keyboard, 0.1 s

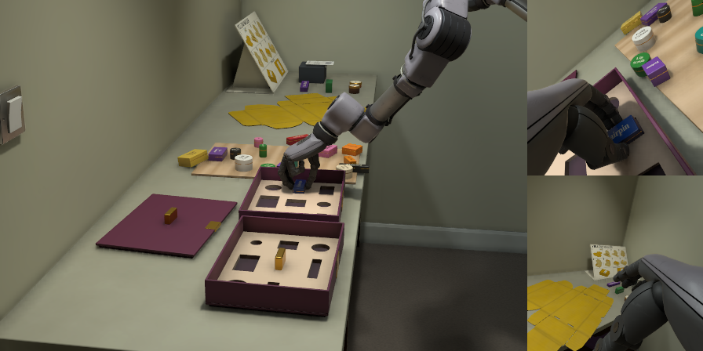R 560 342 2419, -56 82 6, -43 -36 83, 96, tips 15 -12 123, 26 105 124, 5 106 125, -16 106 122, -40 102 103. L 90 647 1775, -1 100 -1, 99 1 -17, 27, tips 14 -26 124, 22 -68 125, 5 -67 126, -12 -41 56, -28 -39 52. Base. Camera 676, 0 33 94, 100 0 0

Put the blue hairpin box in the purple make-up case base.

L> z11 thumb 1 2 0 ring 0 0 2 little 0 0 2
